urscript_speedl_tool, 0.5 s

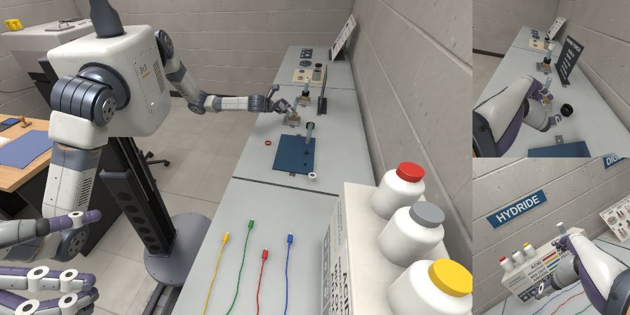R -190 240 134, 86 35 37, 46 -21 -86, 96, tips 15 -12 123, 21 106 124, 4 106 125, -13 107 122, -28 104 102. L 241 557 977, 81 58 -9, -14 4 -99, 23, tips 15 -20 124, 15 -73 126, 7 -43 74, -10 -40 66, -21 -39 60. Base. Camera 1513, -4 65 76, 100 6 0

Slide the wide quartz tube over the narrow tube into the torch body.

speedl(in_tool([0.000, 0.000, 0.000, 0.00, 0.00, 0.00]), a=5) # right
rq_move(0) # right
set_thumb([0.000, 0.000, 0.000]) # right
set_index([0.000, 0.000, 0.000]) # right
set_middle([0.000, 0.000, 0.000]) # right
set_ring([0.000, 0.000, 0.000]) # right
set_little([0.000, 0.000, 0.000]) # right
speedl(in_tool([0.033, 0.186, 0.042, -0.23, 0.00, 0.11]), a=5) # left
rq_move(195) # left
set_thumb([0.000, 0.000, 0.000]) # left
set_index([0.000, 0.000, 0.000]) # left
set_middle([0.000, 0.000, 0.000]) # left
set_ring([0.000, 0.000, 0.000]) # left
set_little([0.000, 0.000, 0.000]) # left
set_base([0.000, 0.000, 0.000])
